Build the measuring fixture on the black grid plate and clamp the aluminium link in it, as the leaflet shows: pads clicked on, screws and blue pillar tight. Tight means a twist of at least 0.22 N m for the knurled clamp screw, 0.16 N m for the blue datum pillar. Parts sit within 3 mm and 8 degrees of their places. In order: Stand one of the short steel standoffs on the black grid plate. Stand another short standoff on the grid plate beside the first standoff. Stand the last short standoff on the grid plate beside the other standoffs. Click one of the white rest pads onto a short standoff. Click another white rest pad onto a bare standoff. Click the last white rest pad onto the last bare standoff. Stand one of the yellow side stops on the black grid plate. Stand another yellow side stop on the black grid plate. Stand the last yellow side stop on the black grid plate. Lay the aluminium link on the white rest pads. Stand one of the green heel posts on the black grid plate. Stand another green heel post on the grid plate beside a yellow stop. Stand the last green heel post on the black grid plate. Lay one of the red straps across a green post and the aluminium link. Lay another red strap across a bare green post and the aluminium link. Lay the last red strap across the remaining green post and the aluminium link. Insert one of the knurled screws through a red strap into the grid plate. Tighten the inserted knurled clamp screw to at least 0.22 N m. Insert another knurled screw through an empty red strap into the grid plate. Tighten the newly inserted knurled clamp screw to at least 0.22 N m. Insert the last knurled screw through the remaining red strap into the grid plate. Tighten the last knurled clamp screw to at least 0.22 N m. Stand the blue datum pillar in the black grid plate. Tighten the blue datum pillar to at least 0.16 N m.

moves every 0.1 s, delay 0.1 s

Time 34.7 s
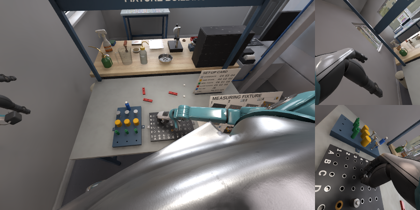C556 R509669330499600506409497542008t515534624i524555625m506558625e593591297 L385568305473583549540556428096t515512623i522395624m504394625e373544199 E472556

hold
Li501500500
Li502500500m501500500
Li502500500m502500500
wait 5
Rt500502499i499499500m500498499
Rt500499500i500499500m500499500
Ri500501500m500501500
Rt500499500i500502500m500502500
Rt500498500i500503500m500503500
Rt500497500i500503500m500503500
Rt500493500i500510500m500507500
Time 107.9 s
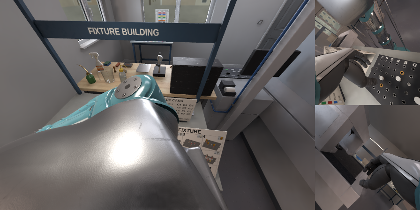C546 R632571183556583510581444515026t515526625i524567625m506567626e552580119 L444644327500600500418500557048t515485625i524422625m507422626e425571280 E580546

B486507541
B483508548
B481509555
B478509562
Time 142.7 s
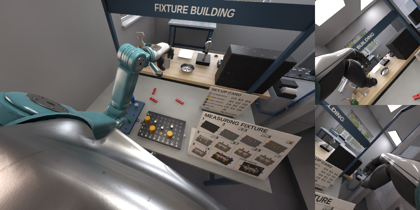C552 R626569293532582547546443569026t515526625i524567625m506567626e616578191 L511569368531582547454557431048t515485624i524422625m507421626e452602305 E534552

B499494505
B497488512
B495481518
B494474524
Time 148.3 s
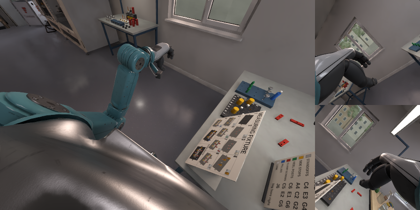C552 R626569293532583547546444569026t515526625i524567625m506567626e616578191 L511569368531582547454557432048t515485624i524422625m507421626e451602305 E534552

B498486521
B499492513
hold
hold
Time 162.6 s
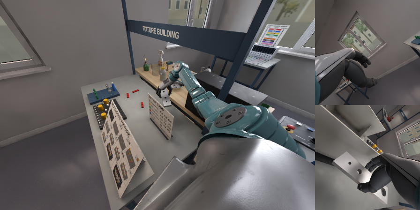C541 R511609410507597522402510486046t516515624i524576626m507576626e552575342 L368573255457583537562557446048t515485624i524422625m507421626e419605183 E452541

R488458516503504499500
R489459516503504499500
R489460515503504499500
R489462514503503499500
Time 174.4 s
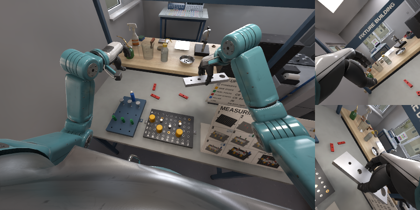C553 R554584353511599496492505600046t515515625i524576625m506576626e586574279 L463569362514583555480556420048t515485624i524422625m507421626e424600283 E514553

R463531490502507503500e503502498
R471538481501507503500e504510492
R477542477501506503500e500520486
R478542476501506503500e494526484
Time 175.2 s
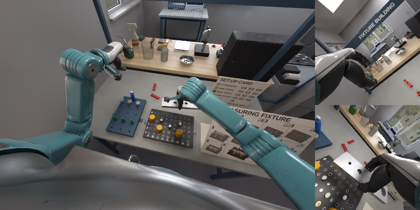C553 R528619336503600498512502599046t515515625i524576625m506576626e581588270 L464569362514583555480556420048t515485624i524422625m507421626e424600283 E514553

R479540477501506502500e486521482
R480537479501506502500e486519483
R485529484501505501500e489514487
R489520489501503501500
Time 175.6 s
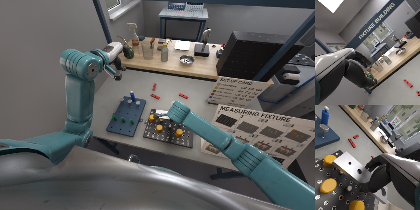C553 R521634328501600499520501598046t515515625i524576625m506576626e577595264 L464569362514583555480556420048t515485624i524422625m507421626e424600283 E514553

R494509494
R498503497
hold
hold
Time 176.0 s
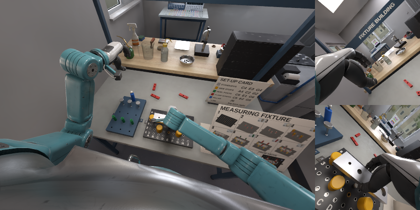C553 R518638326500600500522500598046t515515625i524576625m506576626e575597261 L463569362514583555480557420048t515485624i524422625m507421626e424600283 E514553

hold
R503509501499501499500
R506517503
R504515502
R501508501
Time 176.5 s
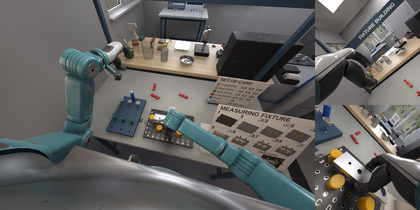C553 R520643327501600499523501597046t515515625i524576625m506576626e574598260 L463569362514583555480556420048t515485624i524422625m507421626e424600283 E514553

R500506499
R500505499
R500505500
R499505500
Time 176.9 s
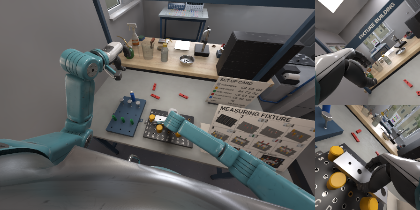C553 R520645327501600499522501597046t515515625i524576625m506576626e574599260 L464569362514583555480556420048t515485624i524422625m507421626e424600283 E514553

R499504499
R499502499
hold
hold
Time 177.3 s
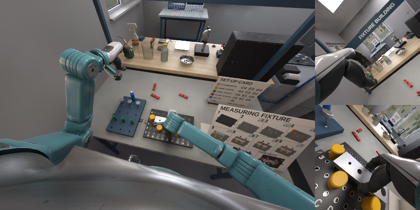C553 R520648326501600499522501597046t515515625i524576625m506576626e574599259 L463569362514583555480557420048t515485624i524422625m507421626e424600283 E514553

hold
R500501500t501513498i499494499m500494498 L499515493496503501500t500494500i500505500m500506499
Rt500501500i500499500m500499500 L498532486492507502500
R500500500t500499500i500501500m500501500 L497541481490509503500t500494500i500505500m500506500
Rt500499500i500502500m500502500 L496544480490509504500t500496500i500505500m500505500
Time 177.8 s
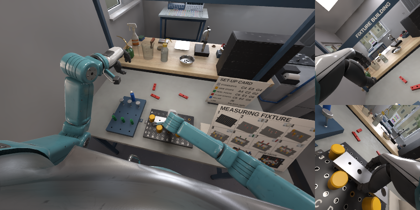C553 R520648327501600499522500597048t515513624i524576625m507576625e574599259 L463575359515586549475552418040t515480624i524425625m507426625e421602279 E514553

Rt500499500i500502500m500502500 L497545480490509504500t500496500i500505500m500505500
R500498500t500498500i500503500m500503500 L497545480489510504500t500499500i500501500m500501500
R500490500t500493500i500508500m500509500 L497545480489510505500t500495499i499503499m500503499
R500479500t500494500i500508500 L497545481490509505500t500499500i500501500m500501500
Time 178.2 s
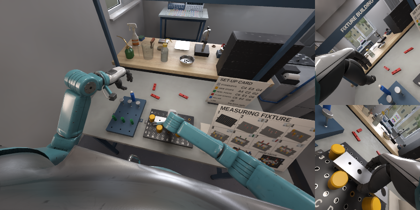C553 R520647327501600499522501597052t515511625i524579625m507579626e574599259 L462594350515593534461537416030t515476624i524430625m507431625e414604267 E514553

R501467500501500499500t500497500e506492509 L498545481490509506500t500496500i500503500m500502500
R505458500502500499500 L498545480490510506500t500501500i500500501m500500501
R517457500505500499500 L498545480490510506500t500501500
R529460501507500498500 L498546480490509506500i500499500m500499500e494499487
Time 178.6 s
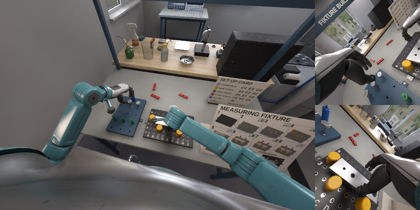C553 R521632327501600502522498597065t515506625i524586625m507587626e578596262 L461616340510598516445519418027t515474624i524432626m507432625e407603257 E514553

R537464500508500498500 L499546480491509507500e496499489
R540466501508501498500 L499545481492509507500e497499491
R540467501508501498500 L498544486494507506500
R540467501509500498500 L499542491496504503500
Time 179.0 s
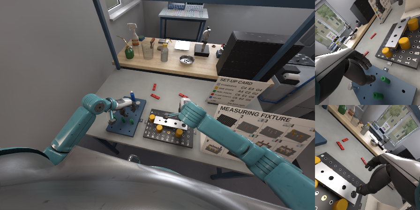C553 R535619327504599513523487597065t515506625i524586625m507587626e588593261 L460633332503600504435505424028t515475624i524432625m507432625e406602253 E514553

R540467501509500497500e535484489 L500533496498502501500
R541467501508500497500 L500523498
R541467501508501498500 L500513500
R540467501509501498500 L500506500
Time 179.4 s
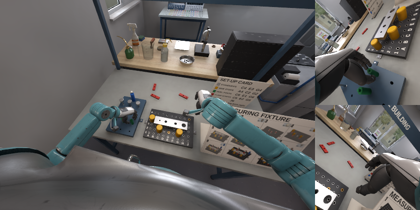C553 R552604328507597525522474594065t515506625i524586625m507587626e603587256 L460648330500600500432500427028t515475624i524432625m507431625e407603251 E514553

R540467501509500498500
R540467501509500498500
R541467501509500498500e529475478
R541467501509500498500e528473476
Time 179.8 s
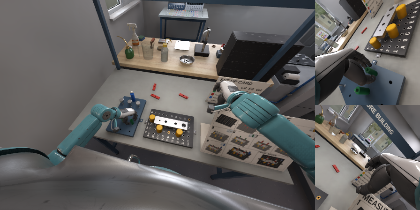C553 R569590329509592538522461590065t515506625i524586625m507587626e616579248 L460649330500600500432500427028t515475624i524432625m507431625e407603251 E514553

R540467501509501498500e525474474
R539468501509501498500
R536471500508500498500
R531475500507500498500
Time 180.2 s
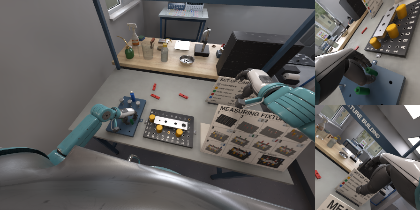C553 R589574330513585551521448583065t515506625i524586625m507587626e628565234 L460649330500600500432500427028t515475624i524432625m507431625e407603251 E514553

R519485501
hold
hold
hold
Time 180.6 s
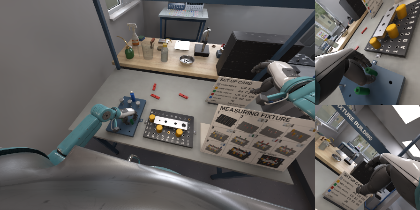C553 R595569331513583554520444580065t515506625i524587625m507587626e630562231 L460649330500600500432500427028t515475624i524432625m507431625e407603251 E514553

L501499499
L501499498500499500500
hold
hold
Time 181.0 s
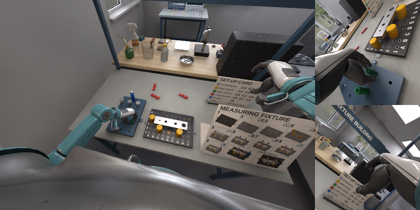C553 R595569331514583555520444580065t515506625i524587625m507587626e630562231 L460649329500600500433500426028t515475624i524432625m507431625e407603250 E514553

hold
Lt500496500i500505500m500505500
hold
Lt500496500i500506500m500505500
Lt500496500i500506500m500505500
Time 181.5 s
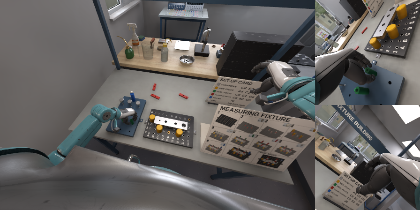C553 R595569331514583554520444580065t515506625i524587625m507587626e630562231 L460649329500600500433500426021t515472624i524436626m507436625e407603250 E514553

Li500506500m500505500
Lt500497500i500506500m500505500
Lt500499500i500506500m500505500
Li499502499m500501499
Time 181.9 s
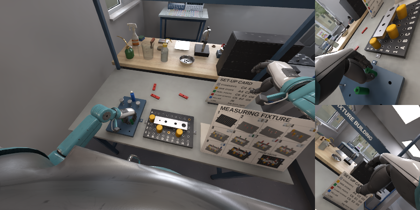C553 R595569331514583554520444580065t515506625i524586625m507587626e630562231 L460649329500600500433500426013t515469624i524442626m507441626e407603250 E514553

L500500500t500494498i499502498m500501498
Li499501499
L500494500t501493498i500503499m500503499
L501484500
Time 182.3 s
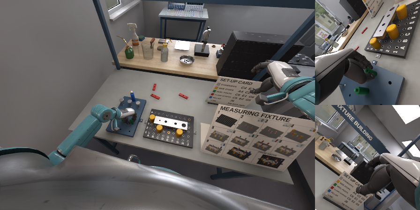C553 R595569331514583554520444580065t515506625i524587625m507587626e630562231 L460649329500600500433500426012t515468624i524442626m507441625e407603250 E514553

L501472500500501500500i499504499
L503461501t500495499m499503499
L514463502500502500500
L531475505500504500500
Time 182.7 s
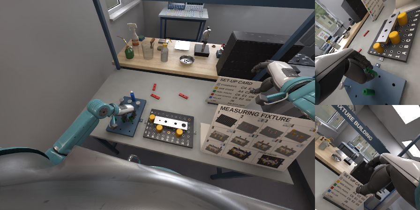C553 R595569331514583555520444580065t515506625i524587625m507587626e630562231 L461636329500600500432501427011t515468624i524443626m506441625e406602255 E514553

L545487507500505500500e531511527
L551495507500504500500
L553499507500504500500
R500499499 L553500507500505500500
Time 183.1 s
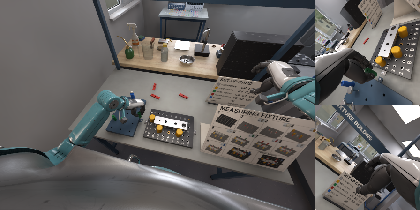C553 R595569331514583554520444580065t515506625i524587625m507587626e630562231 L477631332500600500428500431011t515468624i524443626m506442625e416606263 E514553

L552499507500505500500
L552499507500505500500
L553499507500505499500e535497523
L553499507500505499500e526490530
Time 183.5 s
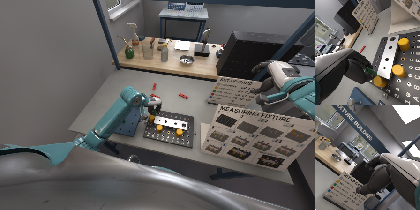C553 R595569331514583554520444580065t515506625i524587625m507587626e630562231 L499631335500600500423499436011t515468624i524443626m506442625e432607274 E514553

L552500507501504500500e520484535
L551500507501504500500e521479537
L551501507500504499500e527480531
L551502508500505499500
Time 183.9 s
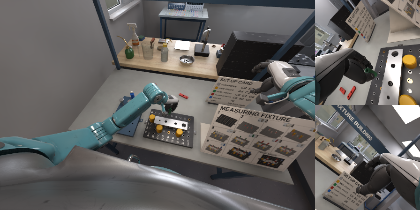C553 R595569331514583554520444580065t515506625i524587625m507587626e630562231 L524631339499600500419499442011t515468624i524443626m506442625e446599291 E514553

L542512506500504499500
L525528503500503499500
L510536501
L502531500
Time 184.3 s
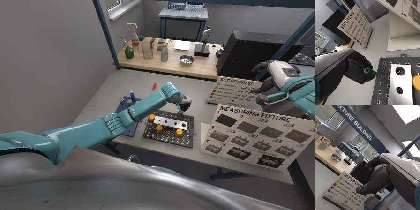C553 R595569331514583554520444580065t515506625i524586625m507587626e630562231 L539639341499600500416499446011t515468624i524443626m506442625e457596292 E514553

L500520500
L499510499
hold
hold
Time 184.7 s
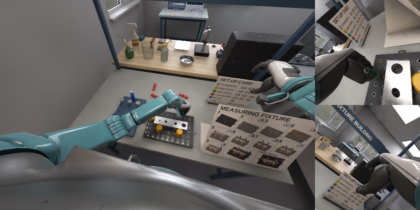C553 R595569331514583554520444580065t515506625i524587625m507587626e630562231 L539646341500600500416500446011t515468624i524443626m506442625e457597291 E514553

hold
L500501501
L501502501
L501503501
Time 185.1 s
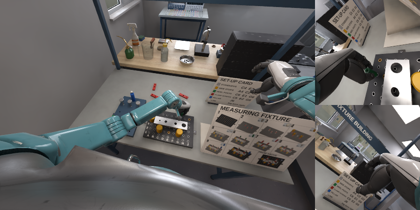C553 R595569331514583554520444580065t515506625i524587625m507587626e630562231 L539646341500600500416500446011t515468624i524443626m506442625e457597291 E514553

L500503500
L500503500
L500503500
L500502500
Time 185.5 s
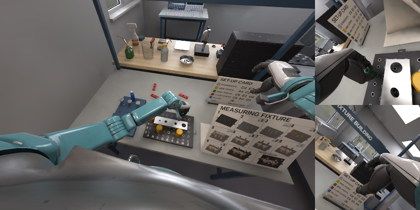C553 R595569331514583554520444580065t515506625i524586625m507587626e630562231 L539648341500600500416500446011t515468624i524443626m506442625e458597291 E514553

L500502500
hold
hold
hold
L500502500
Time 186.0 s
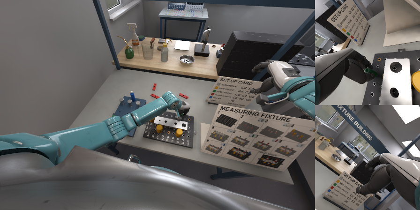C553 R595569331514583554520444580065t515506625i524587625m507587626e630562231 L539648341500600500416500446011t515468624i524443626m506442625e458597290 E514553

L500504500
L500505500
L500503500
L500502500
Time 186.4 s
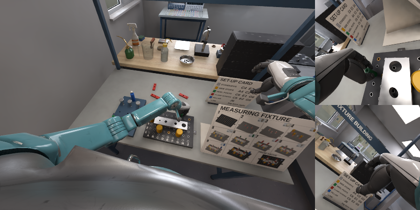C553 R595569331514583554520444580065t515506625i524587625m507587626e630562231 L539650341500600500416500446011t515468624i524443626m506442625e458597290 E514553

hold
L500501500
hold
hold
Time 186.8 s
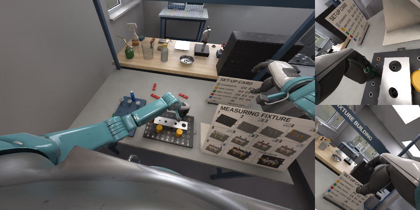C553 R595569331514583554520444580065t515506625i524587625m507587626e630562231 L540650341500600500416500446011t515468624i524443626m506442625e458597290 E514553

Lt500497500i500502500m500501500
L500500500t500501500i500501500m500501500
Li500499500m500499500
Lt500502500i500498500m500498500
Lt500502500i500497500m500497500
Lt500503500i500497500m500497500
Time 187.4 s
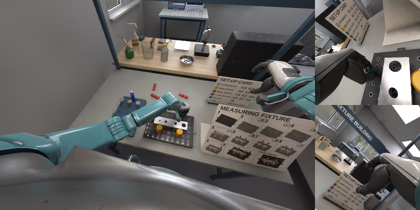C553 R595569331514583554520444580065t515506625i524587625m507587626e630562231 L540650341500600500416500446016t515471624i524441626m506439625e458597290 E514553

Lt500506500i500491500m500493500
Lt500503500
Lm500495500
hold
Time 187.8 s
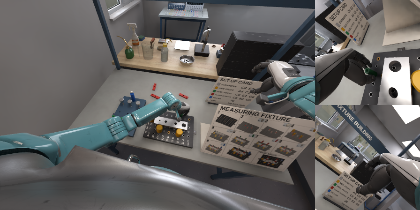C553 R595569331514583554520444580065t515506625i524587625m507587626e630562231 L540650341500600500416500446028t515475624i524432626m506432625e458597290 E514553

hold
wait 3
L500494500
L500483500
L499470500
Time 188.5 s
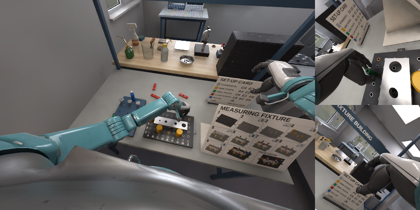C553 R595569331514583554520444580065t515506625i524586625m507587626e630562231 L540647341500600500416500446028t515475624i524432626m506432625e458597291 E514553

L499457500
L488459499
L468474497
L451489496
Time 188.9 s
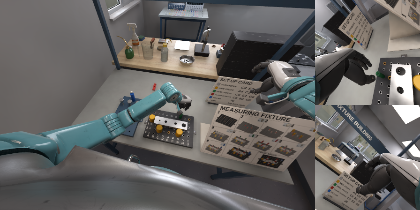C553 R595569331514583555520444580065t515506625i524587625m507587626e630562231 L533632340500600501416500446028t515475624i524432626m506432625e451597293 E514553

L444496496
L443500495
L443502495
L443502495
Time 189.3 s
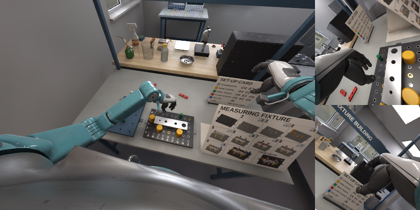C553 R595569331514583555520444580065t515506625i524587625m507587626e630562231 L513631339500600501416501446028t515475624i524432626m506432625e435599290 E514553

L443501496
L443501496
L444500496
L444500495
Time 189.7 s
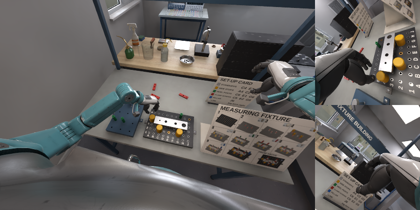C553 R595569331514583555520444580065t515506625i524586625m507587626e630562231 L489631337500600501416501446028t515475624i524432626m506432625e414597283 E514553

L444501496
L444501496
L444500496
L445502495
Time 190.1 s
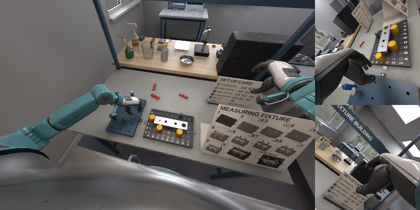C553 R595569331514583555520444580065t515506625i524587625m507587626e630562231 L462631334500600500416500446028t515475624i524432626m506432625e390584272 E514553

L446506496
L458518497
L479535499
L495542499
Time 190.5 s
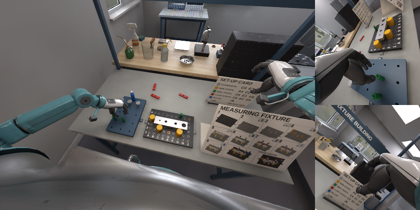C553 R595569331514583555520444580065t515506625i524587625m507587626e631562231 L445639333500600500416500446028t515475624i524432626m506432625e381576266 E514553

L501534500
L501521500
L500510500
hold
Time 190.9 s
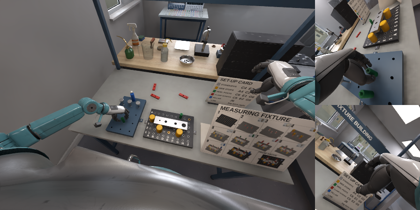C553 R595569331514583554520444580065t515506625i524587625m507587626e630562231 L445649333500600500416500446028t515475624i524432626m506432625e384581265 E514553

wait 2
L500500499
hold
L500499499
hold
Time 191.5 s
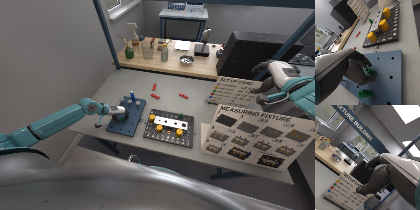C553 R595569331514583554520444580065t515506625i524587625m507587626e630562231 L445649332500600500416500446028t515475624i524432626m506432625e384581265 E514553

L501500500500501500500
hold
L500500500
Lt500497500i500505499m500503500
